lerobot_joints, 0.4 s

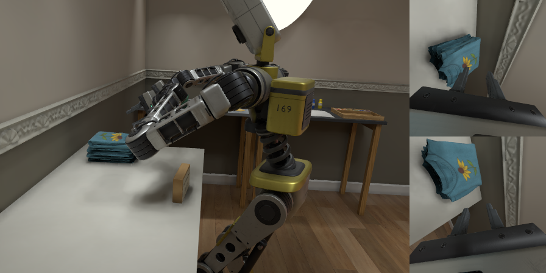R joints 94 41 -99 110 46 -47 -30, 557 -67 981, 70 38 -60, 53 29 80, 39. L joints 52 23 -63 121 2 -104 -20, 502 88 968, 84 13 -52, 52 8 85, 39. Torso joints 378. Base. Camera -293 1095 1255, 42 -87 -27, -89 -45 6
{"right_j1.pos": 93.5, "right_j2.pos": 41.2, "right_j3.pos": -99.0, "right_j4.pos": 109.6, "right_j5.pos": 46.0, "right_j6.pos": -46.9, "right_j7.pos": -29.8, "right_grip.pos": 35, "left_j1.pos": 52.0, "left_j2.pos": 23.3, "left_j3.pos": -62.8, "left_j4.pos": 120.8, "left_j5.pos": 1.7, "left_j6.pos": -103.6, "left_j7.pos": -20.5, "left_grip.pos": 36, "t1.pos": 378.3, "forward.pos": 0.0, "left.pos": 0.0, "turn_left.pos": 0.0}

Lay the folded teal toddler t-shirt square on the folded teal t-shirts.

{"right_j1.pos": 96.2, "right_j2.pos": 40.7, "right_j3.pos": -100.7, "right_j4.pos": 109.2, "right_j5.pos": 49.0, "right_j6.pos": -46.7, "right_j7.pos": -30.3, "right_grip.pos": 35, "left_j1.pos": 53.9, "left_j2.pos": 23.2, "left_j3.pos": -62.0, "left_j4.pos": 120.7, "left_j5.pos": 4.9, "left_j6.pos": -104.8, "left_j7.pos": -20.9, "left_grip.pos": 36, "t1.pos": 378.0, "forward.pos": -0.1, "left.pos": 0.0, "turn_left.pos": 0.0}
